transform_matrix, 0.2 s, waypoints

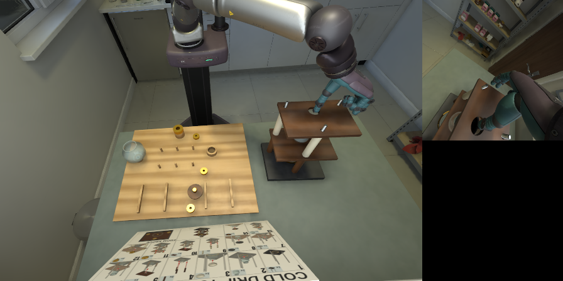R 598 429 272, 8 -1 -100, 10 100 0, 84, tips 15 -3 124, 24 96 126, 7 97 125, -10 40 64, -22 40 57. Base. Camera 955 91 662, -58 -2 -82, 4 100 -5
matrix: -0.993 0.095 0.076 0.598 0.095 0.995 -0.011 0.429 -0.077 -0.004 -0.997 0.272; gripper: 0.084; thumb: 0.015 -0.003 0.124; index: 0.024 0.096 0.126; middle: 0.007 0.097 0.125; ring: -0.010 0.040 0.064; little: -0.022 0.040 0.057
base: 0.000 0.000 0.000

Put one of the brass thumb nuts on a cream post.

matrix: -0.993 0.095 0.065 0.597 0.094 0.995 -0.012 0.429 -0.066 -0.006 -0.998 0.324; thumb: 0.015 -0.002 0.124; ring: -0.010 0.040 0.066; little: -0.022 0.040 0.059
base: 0.000 0.000 -0.001
